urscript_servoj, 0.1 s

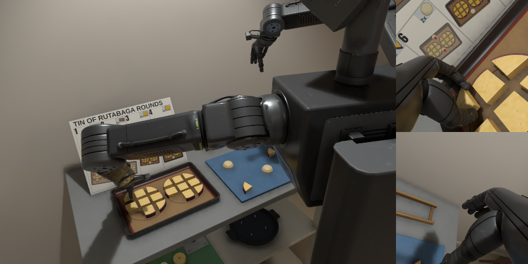R joints 123 13 -110 88 86 -69 77, 568 22 430, 0 0 -100, 100 0 0, 81, tips 13 -10 103, 18 89 104, 3 90 105, -11 90 102, -24 88 86. L joints 45 83 -93 84 32 -9 66, 412 541 38, 0 1 -100, -98 -18 0, 29, tips 12 -19 104, 20 -58 105, 5 -63 105, -8 -36 47, -18 -35 43. Torso joints 862. Base. Camera -439 359 781, 85 -9 -51, -14 -99 -6
servoj([2.1432, 0.2196, -1.9233, 1.5384, 1.5061, -1.2011, 1.3439]) # right
rq_move(0) # right
set_thumb([0.013, -0.010, 0.103]) # right
set_index([0.018, 0.089, 0.104]) # right
set_middle([0.003, 0.090, 0.105]) # right
set_ring([-0.011, 0.090, 0.102]) # right
set_little([-0.024, 0.088, 0.086]) # right
servoj([0.7802, 1.4452, -1.6206, 1.4701, 0.5671, -0.1650, 1.1481]) # left
rq_move(163) # left
set_thumb([0.012, -0.019, 0.104]) # left
set_index([0.020, -0.058, 0.105]) # left
set_middle([0.005, -0.063, 0.105]) # left
set_ring([-0.008, -0.036, 0.047]) # left
set_little([-0.018, -0.035, 0.043]) # left
set_torso([0.862])
set_base([0.000, 0.000, 0.0000])

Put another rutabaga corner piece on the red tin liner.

servoj([0.7106, 1.4095, -1.5696, 1.4241, 0.4836, -0.1472, 1.2258]) # left
rq_move(210) # left
set_thumb([0.012, -0.030, 0.102]) # left
set_index([0.019, -0.057, 0.105]) # left
set_middle([0.005, -0.055, 0.103]) # left
set_base([0.000, 0.000, 0.0001])
